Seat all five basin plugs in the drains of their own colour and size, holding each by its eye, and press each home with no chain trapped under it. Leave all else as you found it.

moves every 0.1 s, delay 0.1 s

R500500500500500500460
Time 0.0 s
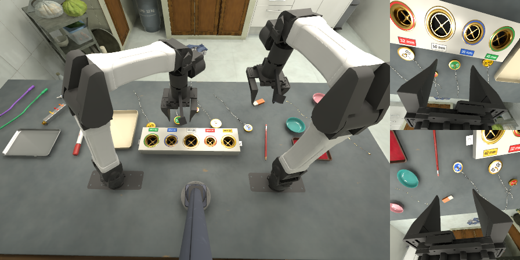C559 R562617352500600497400500501075 L485631341499600498400499501075

R493502502501499500460 L492499500
R482506506502499500460 L479497500
R470511512503499500480 L464494500500500499500
R461516516503498500500 L452492500501500498500
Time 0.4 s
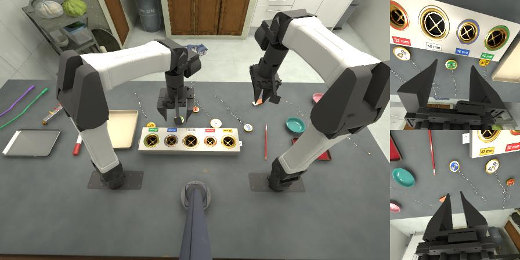C559 R555619354500600500400500500023 L478631341499600498400499501075

R456517517504498500500 L446491499
R453517517504498500500 L445491498
R453517517504498500500 L445491498500500499500
R453517518504498500500 L442492497500500498500
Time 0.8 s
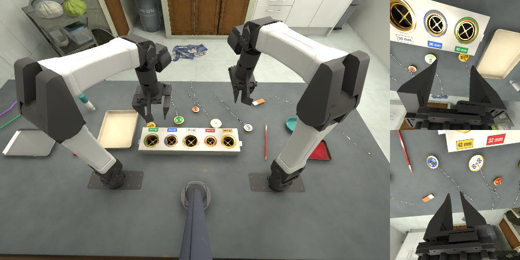C559 R537625360500600505400500497023 L456627341500600499400500501075

R454517518504499499500 L442492497
R453517518504499499500 L442492497
R453517518503498500500 L450492498500501499500
R453518518503498500500 L462494497500500498500
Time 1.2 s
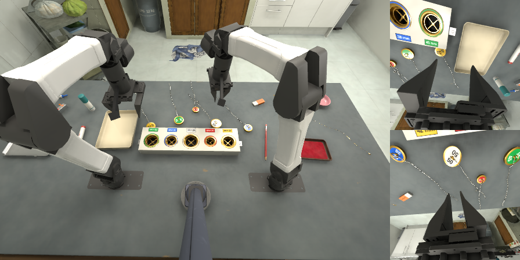C559 R519632367500600510400500495023 L433624341501600500400501501075

R456521517504498500500 L478496497
R459526515504498500500 L490498498
R470526511503498500500
R482524507503499500500
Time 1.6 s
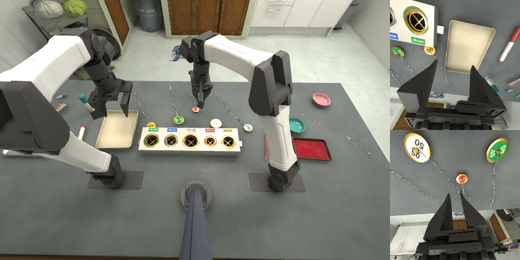C559 R504641373499599515400500492023 L427623341502600500400502501075

R493516502502499499500 L501499499
hold
hold
hold
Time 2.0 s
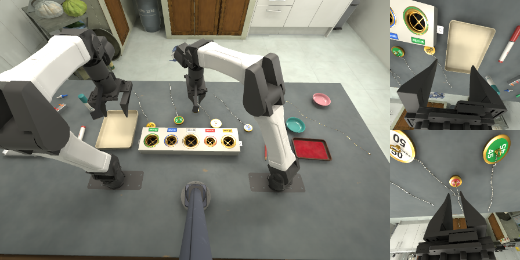C559 R502644374499599517400501491023 L427623340502600500400502498075

hold
R498513497500500500500
R497523496500500501500
R498523496
R498514499
R498506500
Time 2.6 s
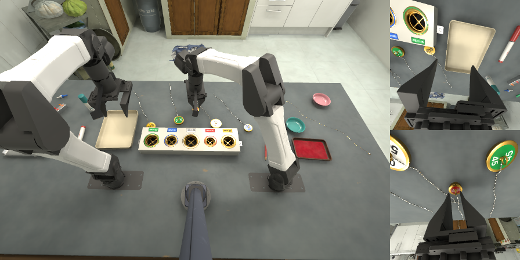C559 R501651373499599516400500491023 L427623340502600500400502499075

hold
R500503498
R500502498500501500477
hold
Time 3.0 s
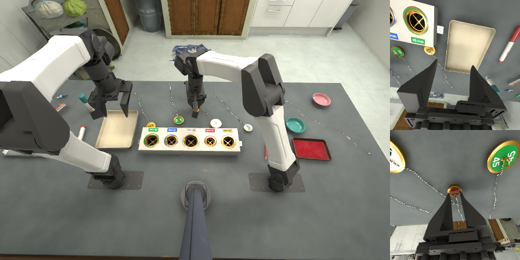C559 R501652373498598517400500492023 L427623340502600500400502499075

hold
hold
hold
hold
R501493499
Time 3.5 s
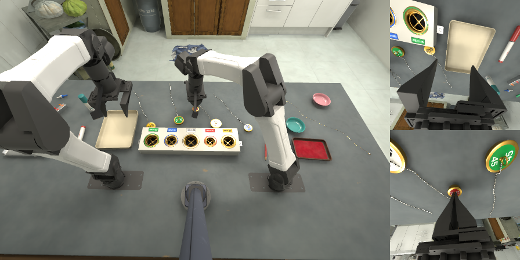C559 R501651373498598518400499492001 L427623340502600500400502498075

R502480498
R504467492500499499500
R509461485
R516467474501500500500
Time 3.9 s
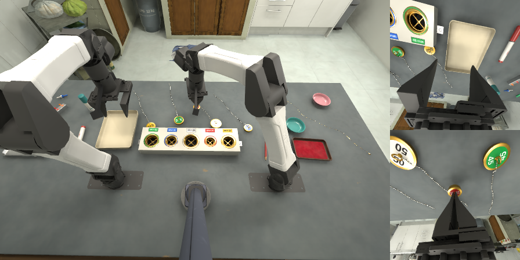C559 R503642370499599516400501492001 L427623340502600500400502497075

R521479464
R524492456
R523499454
R519500453500500499500
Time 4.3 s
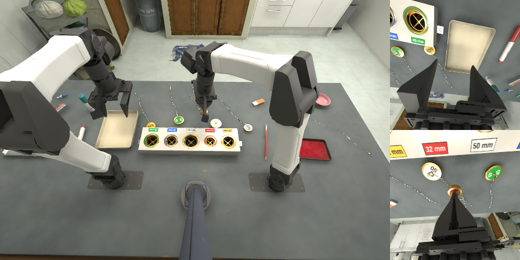C559 R512637354499599517400500491001 L427623340502600500400502494075

R514500451
R508500449
R503501450
R500501461
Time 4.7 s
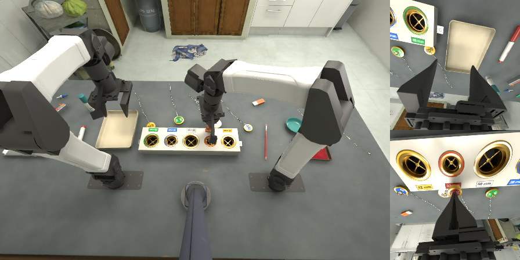C559 R516638334500599517400501491001 L427623340501600500418501558075

R499500475
R500500487
hold
hold
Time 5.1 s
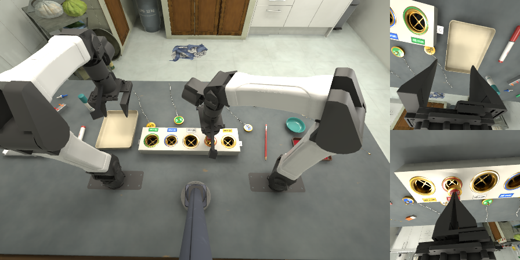C559 R515638328500599517400501491001 L427623340502600500400502505075

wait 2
R503501498
R505504497501501501500
R505509497
R502512498
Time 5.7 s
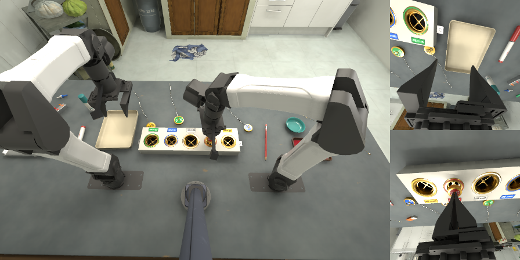C559 R517640327499599517400501492001 L427623340502600500400502509075

R502512499
R503513498500500498500
R508520495497500495500
R513526492495501492500
